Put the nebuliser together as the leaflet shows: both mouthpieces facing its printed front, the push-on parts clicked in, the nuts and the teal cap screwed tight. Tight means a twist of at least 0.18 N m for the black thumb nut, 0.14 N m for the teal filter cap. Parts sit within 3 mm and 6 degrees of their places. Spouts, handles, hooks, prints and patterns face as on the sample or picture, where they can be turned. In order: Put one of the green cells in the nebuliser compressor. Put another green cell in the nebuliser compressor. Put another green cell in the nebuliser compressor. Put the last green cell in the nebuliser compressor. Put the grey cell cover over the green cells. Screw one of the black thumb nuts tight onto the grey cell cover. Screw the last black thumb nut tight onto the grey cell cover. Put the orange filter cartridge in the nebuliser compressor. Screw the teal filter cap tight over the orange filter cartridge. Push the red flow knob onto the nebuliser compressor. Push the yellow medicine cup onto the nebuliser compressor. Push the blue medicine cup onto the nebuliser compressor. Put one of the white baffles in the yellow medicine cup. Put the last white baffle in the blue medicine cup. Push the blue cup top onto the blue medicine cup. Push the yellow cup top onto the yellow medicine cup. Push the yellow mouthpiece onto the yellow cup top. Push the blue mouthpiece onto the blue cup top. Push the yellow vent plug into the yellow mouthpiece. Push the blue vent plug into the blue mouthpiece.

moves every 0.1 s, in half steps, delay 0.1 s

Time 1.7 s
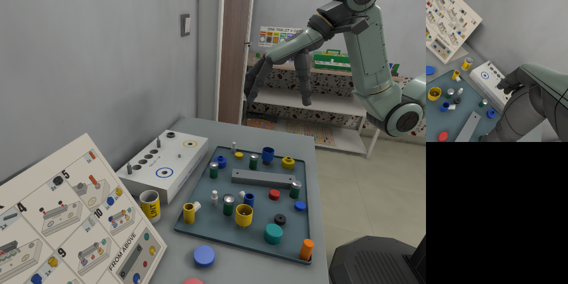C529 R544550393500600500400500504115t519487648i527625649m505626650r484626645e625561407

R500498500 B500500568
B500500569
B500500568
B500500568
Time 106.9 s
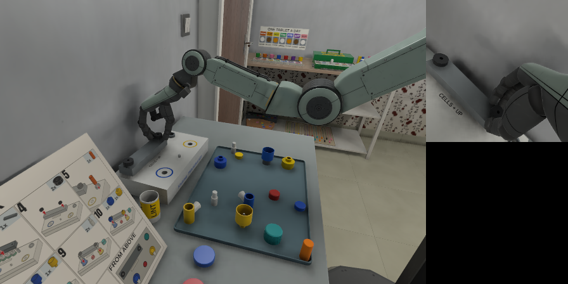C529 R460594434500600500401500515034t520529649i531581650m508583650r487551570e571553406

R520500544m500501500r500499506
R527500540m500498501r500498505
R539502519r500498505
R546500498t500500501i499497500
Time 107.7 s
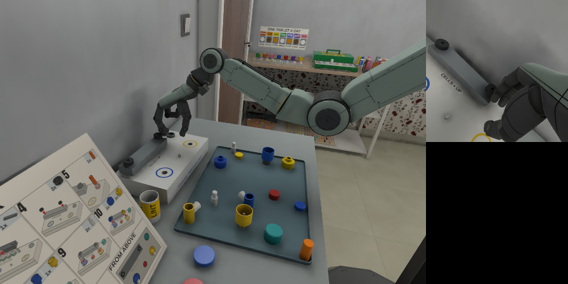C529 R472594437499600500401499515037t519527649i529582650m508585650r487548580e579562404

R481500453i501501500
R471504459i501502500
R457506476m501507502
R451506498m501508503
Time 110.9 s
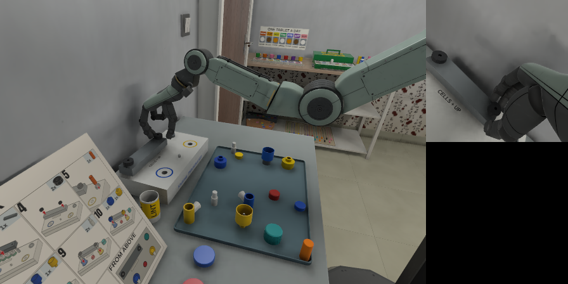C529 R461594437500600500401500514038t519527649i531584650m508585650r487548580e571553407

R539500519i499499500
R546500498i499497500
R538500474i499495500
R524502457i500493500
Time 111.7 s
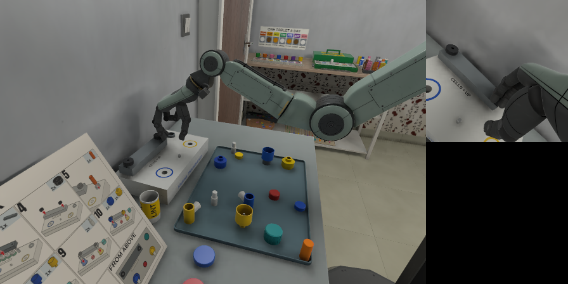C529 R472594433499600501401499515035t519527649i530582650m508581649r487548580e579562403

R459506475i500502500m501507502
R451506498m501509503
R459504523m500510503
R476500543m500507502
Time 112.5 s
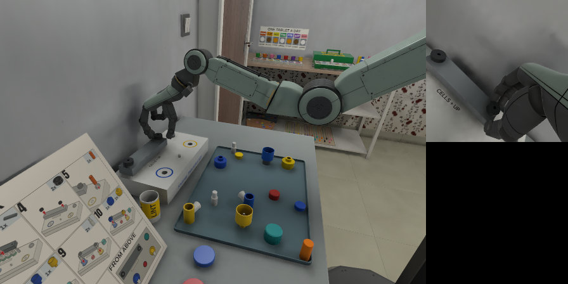C529 R462595438500600500401500514040t519527649i531585650m509588651r487548580e571552407

R538502515
R545500497m500499500
R536500474i500495499
R522500457
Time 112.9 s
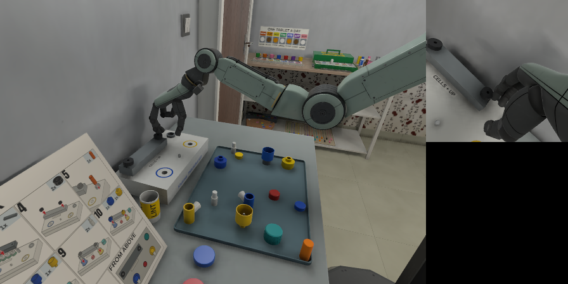C529 R469595442499600500401499515040t519527649i530588651m508585650r487548580e576558408

R506502444
R491502444i502501500
R481502453i501501501
R471506459i500502501
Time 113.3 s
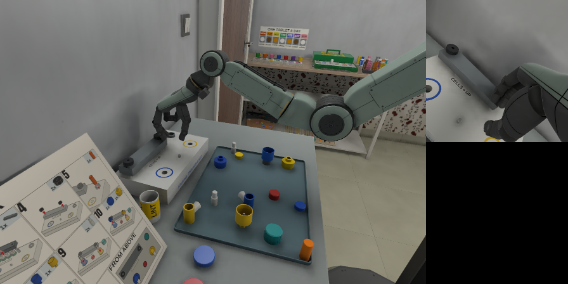C529 R472594433499600501401499515035t519527649i531583649m508581649r487548580e579562403

R459506475m501507502
R451506498m501509503
R459504523m500510503
R474500539m500508502
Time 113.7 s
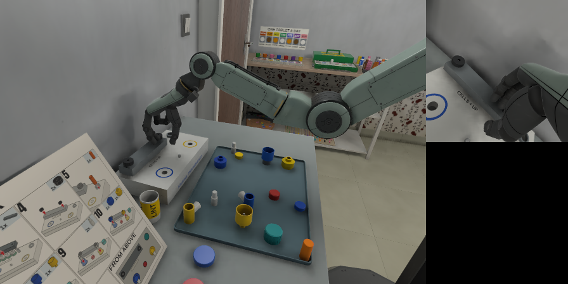C529 R463595428500600500401500514038t519527649i531584650m509584650r487548580e572556402

R490498530m499501500
R499498511m500497499
hold
Rm500497499
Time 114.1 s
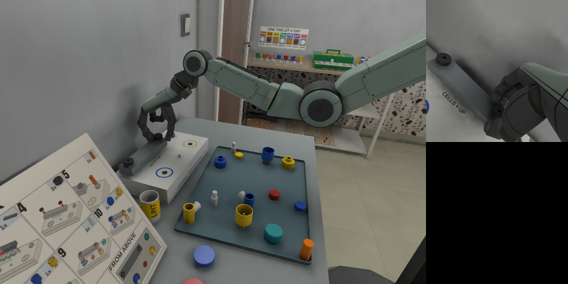C529 R461595433500600500401500514039t519527649i531585650m508587650r487548580e571553405

R498500501
R502498520
R508498539
R517500543
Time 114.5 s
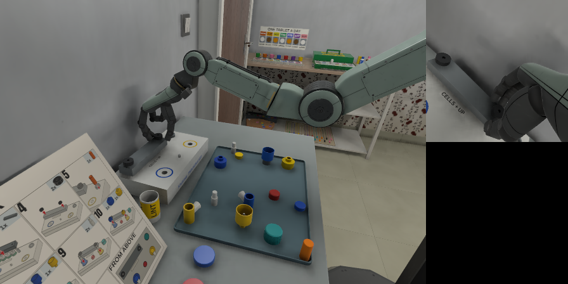C529 R461595436500600500401500514038t519527649i531585650m508585650r487548580e571553407

R528502537
R539502519i500498499
R546500498i499496499
R539500476i499494499
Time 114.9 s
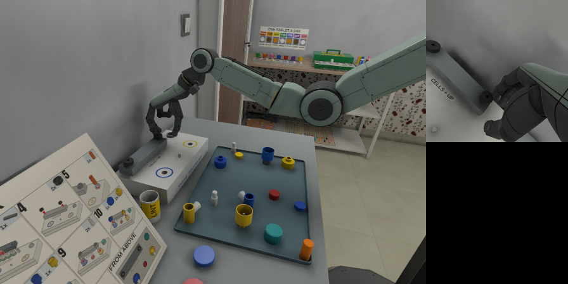C529 R466595442500600500401500515041t519527649i531589651m508585650r487548580e574555409

R524500457i500493499
R506500444i501496499
R491502444
R481502453i501502500
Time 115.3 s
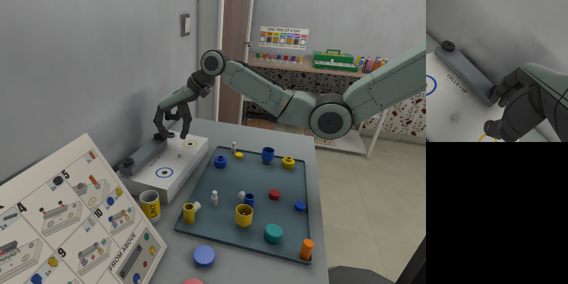C529 R472594434499600501401499515036t519527649i530582649m508583649r487548580e579562403

R472506458i500503501
R459506477m501507503
R451506498m501508503
R461504523m501510503
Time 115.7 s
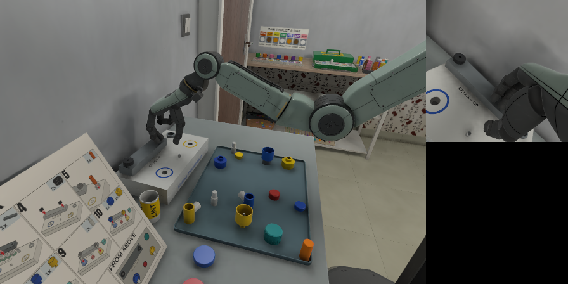C529 R467594427499600500401499515035t519527649i531584650m508579648r487548580e576560401

R476502543
R493498552m500501500
R505498551m499498500
R517498543m499497499
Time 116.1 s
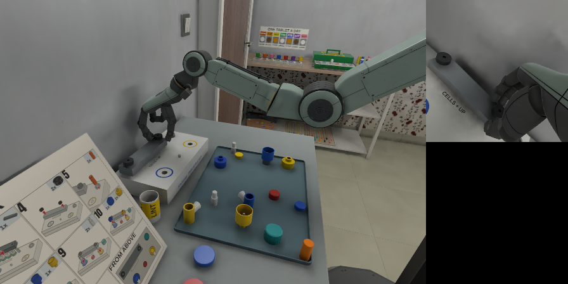C529 R461595436500600500401500514040t519527649i530585650m509588651r487548580e571552407

R527500534
R539502517m500498499
R546500500i500496499
R537500476i500494499
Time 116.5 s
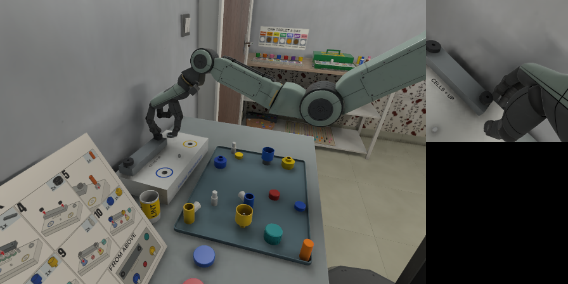C529 R468595442499600500401499515041t519527649i530589651m508585650r487548580e577558408

R522500456
R510502445i501497499
R501502443
R484500448i501501500
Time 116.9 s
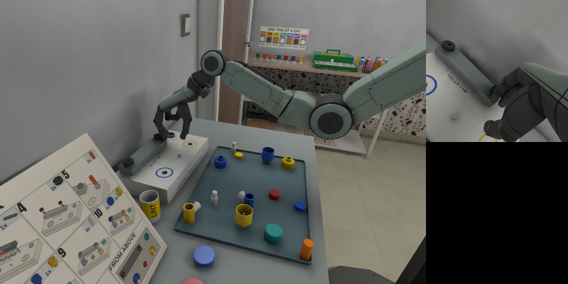C529 R473595435499600500401499515037t519527649i530582649m508585650r487548580e580562404

R466502452i500502501
R449504472i500502501m501504502
R444504501
R455500539m500501500
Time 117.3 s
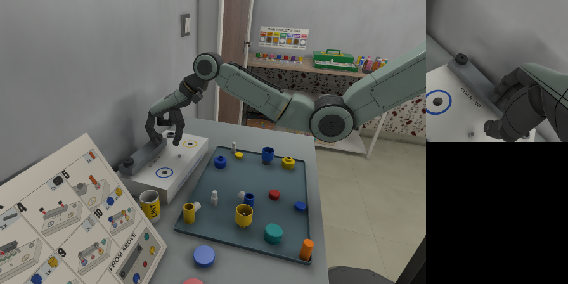C529 R465595426500600500401500514038t519527649i531584650m508585650r487548580e573557401

R472500565498496501500
R487500552499478503500
R496500522501458502500
R499500503501448502500
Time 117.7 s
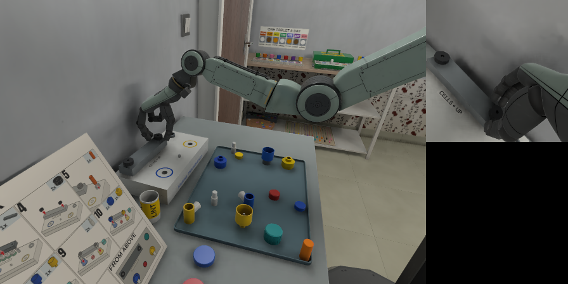C529 R459596436500600500400500503038t519527649i531584650m508585650r487548580e568548409

R499498496501448502500
R502498499500452500500
R504500499498458501500i500496499
R503500497498466501500i501494499
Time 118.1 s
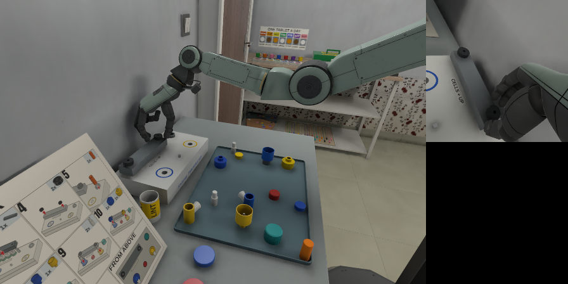C529 R459596436500600501405500470041t519527649i530590651m508585650r487548580e565540414

R505500494499480498500i501492498
Ri502490498
Ri502489498
Ri502488498
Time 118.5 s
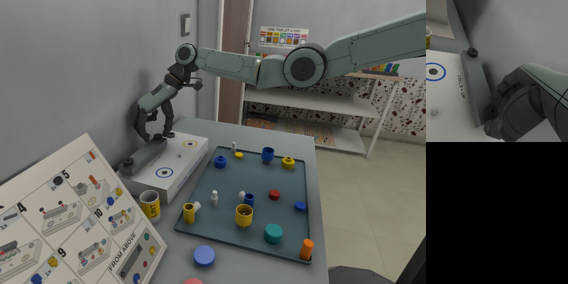C529 R458596437499600501410500456041t519527649i529591650m508585650r487548580e561533417

R512500492497500499500t500504499i502497499m500497500
R517500486497502499500t500506499i501499499m500495500
R519498486t500505500
R510498493499496498500t500503500i500502500m500495500
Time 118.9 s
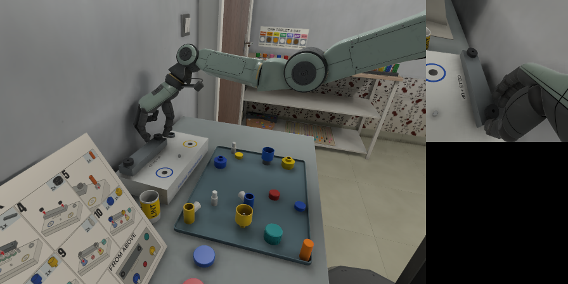C529 R459596436499600500410499457037t520530648i530589650m508582650r487548580e563536416

R502500499t500503500m500495500
R499502503t500503500m500495500
R501502504500510500500t500503500m500501500
R503500501500530500500t500503500
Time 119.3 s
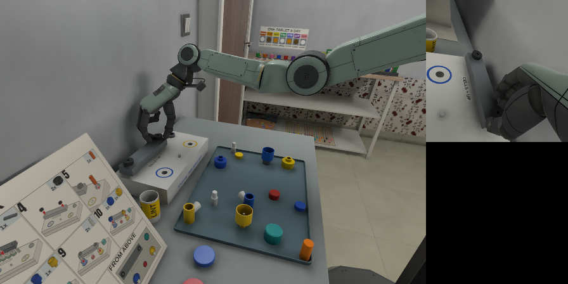C529 R460596435500600500410500456030t520535649i530591650m508578650r487548580e564538416

R502500499500544500500t500503500
R500500500500550500500t500503500
R500500500500554500500t500503500
R499500498500556500500t500499500
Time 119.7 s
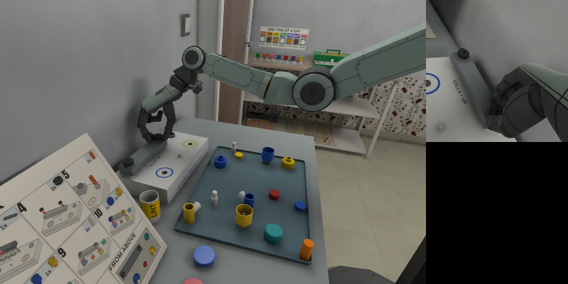C529 R461596435500600499401500489029t520538649i530591650m508581650r487548580e570550409

R499500496502556499500t500506498i500497500m500495498r500500499
R499500496502554499500t501513496i500493499m500492497r500500496
R499502498502554499500t502517494i500491499m499490496
R500500500500556500500t502515495m499489496r500500496
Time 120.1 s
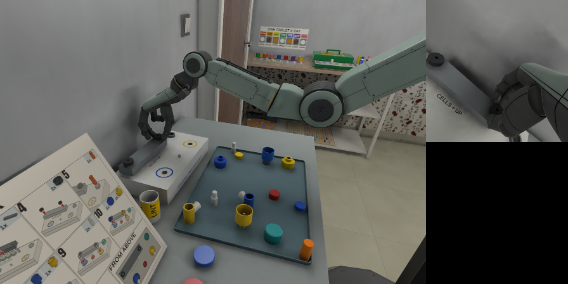C529 R461596435500600500405500531023t520541648i530586649m509580650r487548577e571555402

R500500500500556500500m499488496r500500497
R501500502501556497500t501508498i500501500m500491497r500500497
R503500501501556497500t501510497i500501500m499490497r500501497
R503500501500556500500t501512496i500499500m499488496r500501497
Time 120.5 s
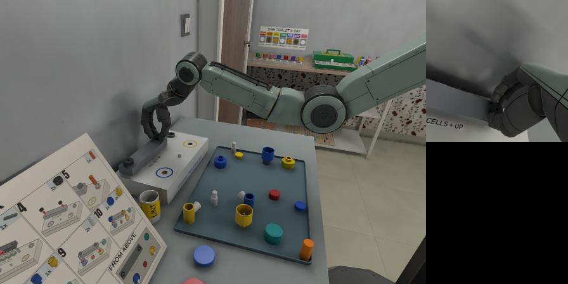C529 R460596435500600500426500567021t520542647i530583649m509581650r487548573e568553397

R503500501500556500500t501514496r500501497
R497498499501556497500i499497500r500501497
R497500499501554497500t501515495i499496499m500491497
R497500499500546500500t503516495r500501498
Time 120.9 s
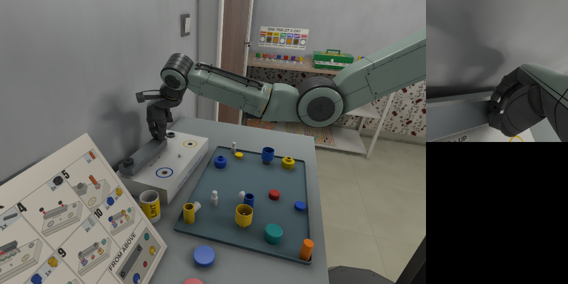C529 R461596435500600500460500592018t519543647i530582649m508577649r487550569e560544393

R500498500500540500500m499490497r500502498
R500500500500534500500
R498500501500524500500
Ri499496499m500494498
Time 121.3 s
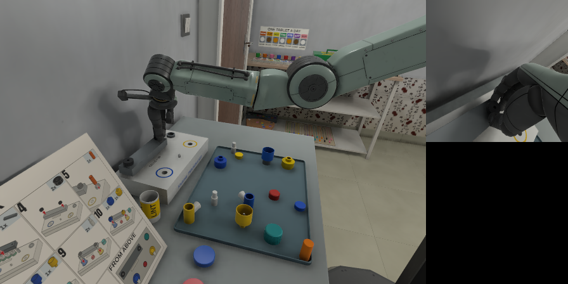C529 R461596434500600500488500599015t518544647i530582649m507574649r486552567e554532392

hold
hold
R499500503500496500500t504510497i500497500m500496499
R499500503500492500500t501502500i500499500m500499500
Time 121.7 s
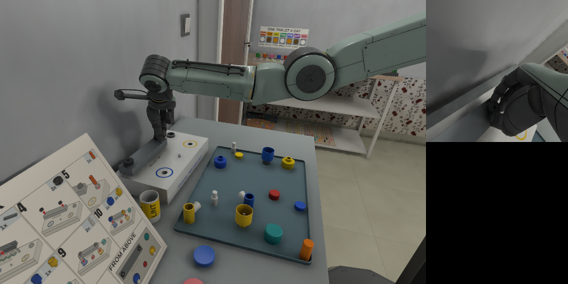C529 R461596434500600500490500599015t517544647i530582649m507574649r486552567e553532392

R499500503500492500500t500499500i500501500m500501500
R499500503498494501500
R498500501498494501500t500500499i500501500m500501500
R498500501500492500500t500500499i500502500m500502500
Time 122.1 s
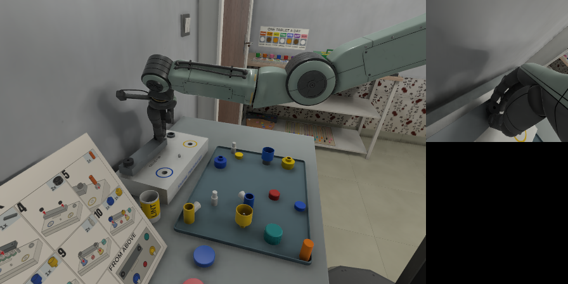C529 R461596435500600500485500599018t517541648i530583649m507575649r486552567e555535392

R498500501500476500500t500497500i500504500m500505500
R498500501500460500500t501489500i500507500m500511500r500498505
R500500500500450500500t502486501i500506501m501511500r500497507
R500500500498444501500t502490501m501506501r500497509
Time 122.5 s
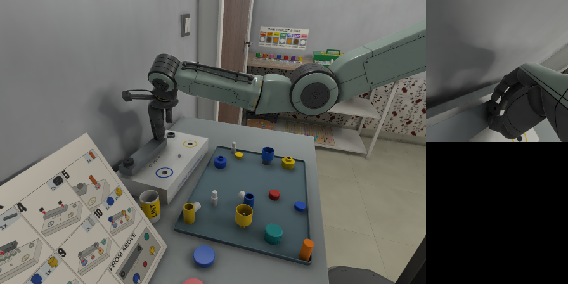C529 R461595435500600500464500593032t518535647i530589649m507582649r487550570e561545393

R502502499498438501500i500501501m501501501r500499507
R502502499500436500500i500499500r500500505
R501500502500436500500i500498500r500500503
R500500500498436501500i500497500m500499500
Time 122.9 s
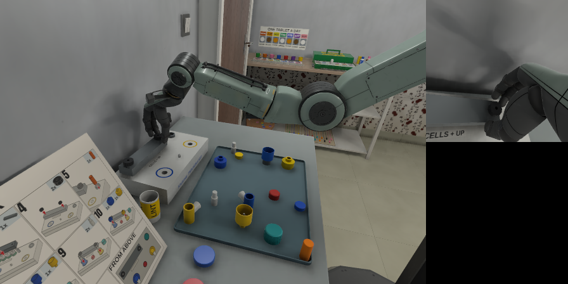C529 R461596435501600501430500571042t519527648i530591650m508586650r487549578e567552396

R500502500498436501500i500497500
R500500500499436503500i500497500
R500500500499446503500
R501498502498472501500i500498500
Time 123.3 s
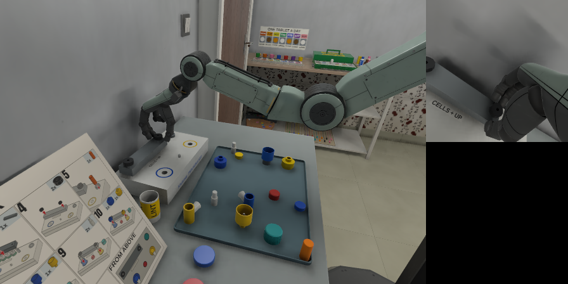C529 R461596435500600501405500530040t519527648i530587650m508585650r487548579e571554403

Ri500498500
hold
R499502498
R498502501t500502500i500498500m500497500
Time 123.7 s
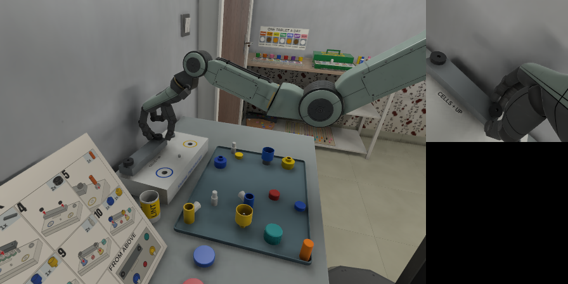C529 R461595435500600500402500518038t519527648i530585650m508585650r487548579e571553405

R493502504500504500500t500504500i500496500m500495500
R492502507500506500500i500496500m500495500
R495502504500500500500t500504500i500496500m500495500
R500500500500496500500t500504500i500496500m500495500
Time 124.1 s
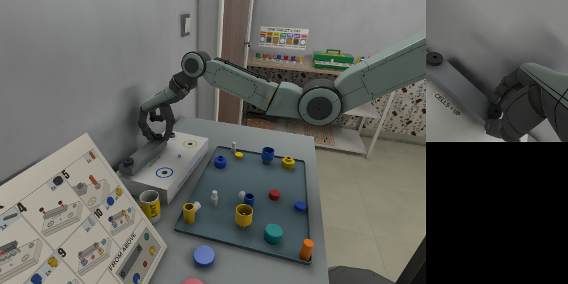C529 R459596436500600500402500520030t519531648i530581650m508579650r487548579e570552405

Ri500496500m500495500
R500502500500510500500t500504500i500501500m500495500
R500502500500534500500t500504500m500495500
R501502497500552500500t500499500i500499500m500499500
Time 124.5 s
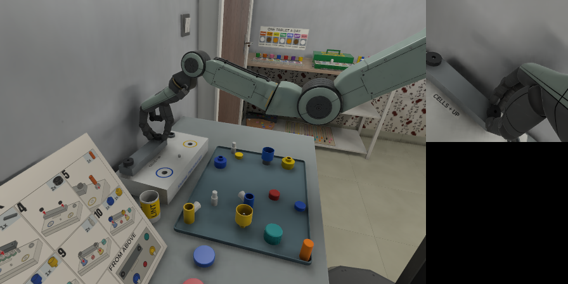C529 R459596436500600500403500525024t519534649i531579650m508574650r487548579e570553404

R501502497500560500500t501506498i500495499m500498498r500500499
R499502498499562498500t503513496i499491498m499494497r500500497
R500502500499560498500t503519494i499490497m499490496r500500496
R500500500502560499500t504518495
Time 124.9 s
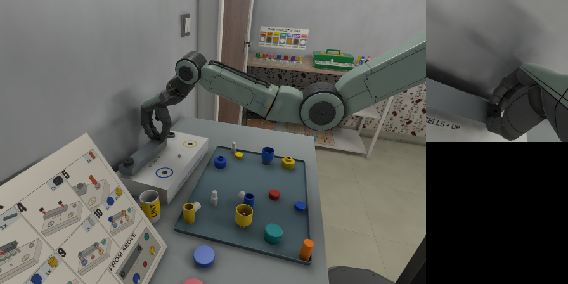C529 R460596436500600499423500564020t517535648i530574649m508574649r487548577e567552398

R497500499502560499500t506519495r500500497
R498500501502560499500m500489496r500500497
R500500500500558500500t509517496r500500497
R500500500500552500500r500501497
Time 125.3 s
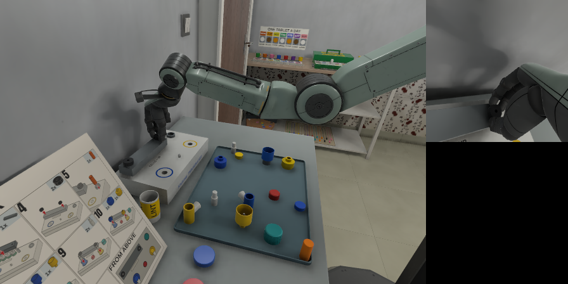C529 R459596436500600500453500588017t514537647i531573648m508574650r487548574e562546394

R500500500501530497500t511517496r500501497
R502500499501510497500
Rt512517495r500501497
hold
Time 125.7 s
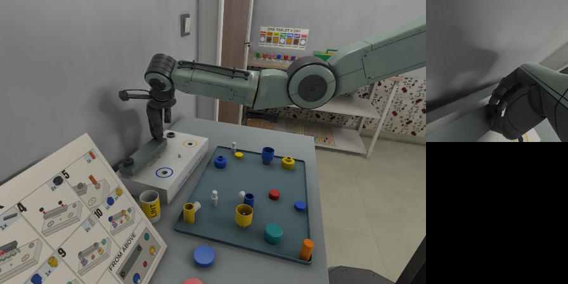C529 R459596436500600500475500597017t514538648i531573648m509574650r487549570e556537393

Rt509512497i499496499m499491496
R500500500500498500500t503504499i499499500m500497499r500500501
R500502500500494500500t499500500i499500500m500501500r500499502
R500502500500494500500t499499500i500501500
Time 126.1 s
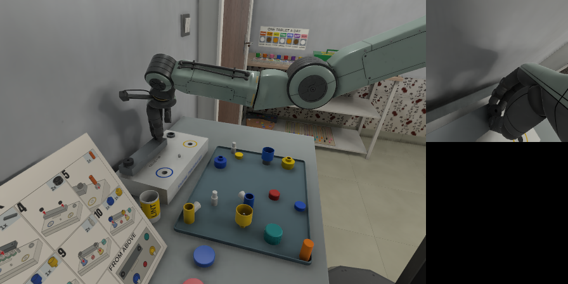C529 R459596436500600500474500597018t515537648i531573649m508575650r487550568e556537393

Rm500501500
R501502502500498500500t500499500i500501500m500501500
Rt500497500i500503500m500503500
Rt502492500i500509500m500509500r500500503
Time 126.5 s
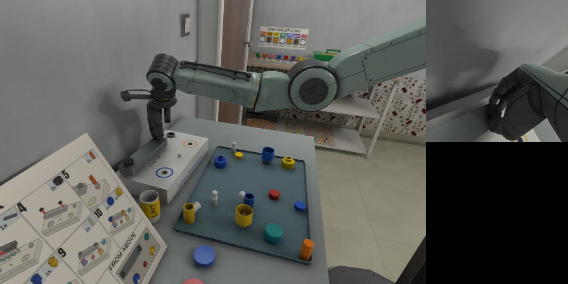C529 R459596436500600500471500596021t514536648i531575649m508576650r487549570e557539393

Rt504491501i500511501m500510500r500499506
Rt506491501i500507501m500505500r500499507
R499502498500494500500t506493501r500499506
R499502498500470500500t505494501
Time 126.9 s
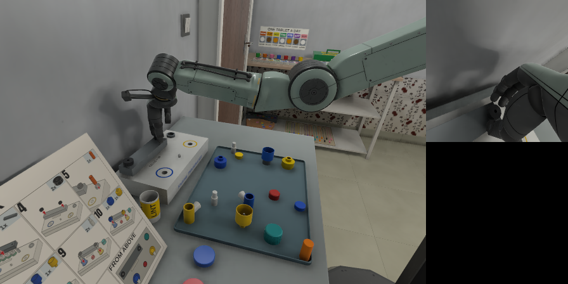C529 R460596436500600500471500596038t517529648i531585650m509586650r487548576e557539393

R500502500500448500500r500500502
R503502501501438502500t501498501
R502502499499432503500i499500500
R500500500498432501500t498503500
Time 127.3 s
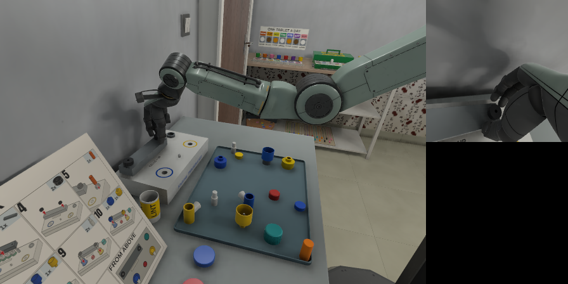C529 R460596436500600500437500577043t522523649i531585650m508585650r487548579e566551397

R498498501501434502500t497504499
R497498497499434503500
R499500498498434501500
R498498501499454503500
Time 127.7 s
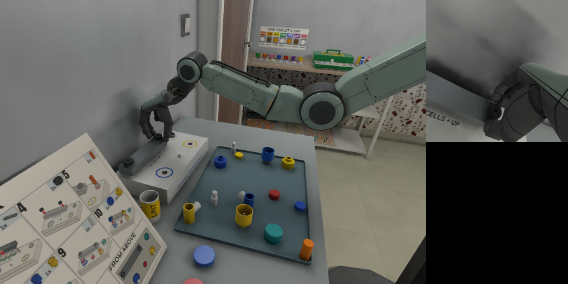C529 R460596435500600500407500537039t520527648i530585650m508585650r487548579e570553403

hold
R501500502500496500500
R501500502
hold
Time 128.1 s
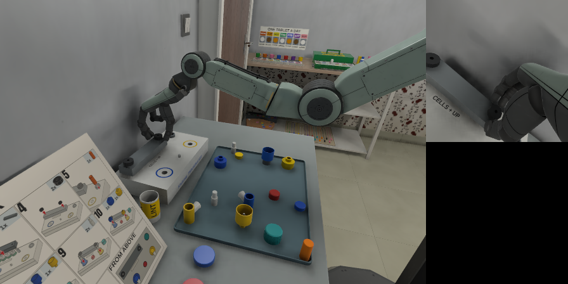C529 R459596436500600500403500522039t519527648i530585650m509585650r487548579e570552405

Rm500499500
R501498502500504500500t500503500i500496500m500495500
R502498499500508500500t500504500m500495500
R501498497500504500500i500495500m500495500
